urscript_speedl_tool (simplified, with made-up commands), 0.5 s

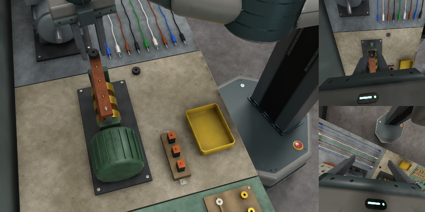R 59 364 835, 0 100 0, 52 0 -85, 128. L -150 570 512, 0 100 -1, 94 0 35, 35. Camera 763, 1 85 53, 100 -2 0

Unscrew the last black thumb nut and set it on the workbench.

right: speedl(in_tool([0.000, 0.000, 0.000, 0.00, 0.00, 0.00]), a=5)
right: rq_move(0)
left: speedl(in_tool([0.000, -0.001, 0.003, 0.01, 0.00, 2.08]), a=5)
left: rq_move(186)
